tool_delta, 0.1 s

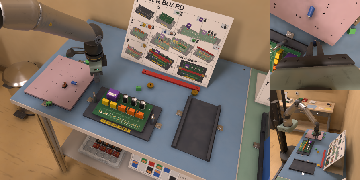R -119 740 693, 0 100 1, -20 -1 98, 12. Base. Camera 760, 4 76 65, 100 -6 0

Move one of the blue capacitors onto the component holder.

R510509484499499524488
